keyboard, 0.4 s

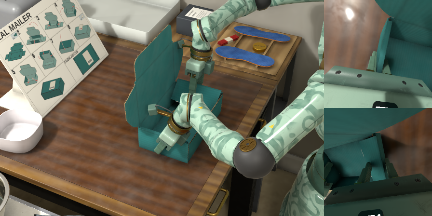R 97 1035 1363, -11 98 -15, 45 18 88, 39. L -16 1079 1145, -42 89 20, 44 1 90, 9. Base. Camera 1101, -1 63 78, 100 1 0

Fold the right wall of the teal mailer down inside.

R> a2 f13 w4 i11 e1 j5 x13 L> x2
